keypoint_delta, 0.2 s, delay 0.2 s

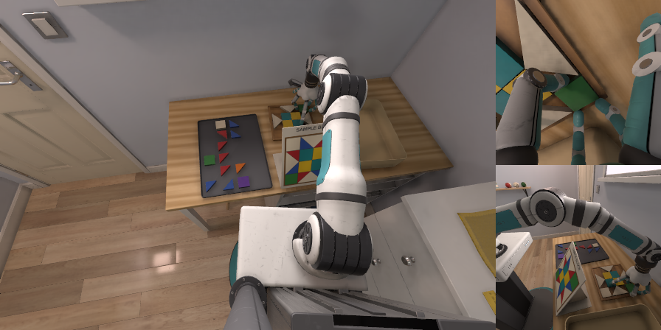R 298 791 753, 5 100 1, 100 -5 7, 56, tips 0 -35 147, 107 -35 134, 21 30 147, -21 30 146, -107 -35 134. Base. Camera 818, 0 89 46, 100 0 0

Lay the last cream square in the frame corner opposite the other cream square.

R503492500491499500500501501t500498500i501500499m502502500r499501500l499499499
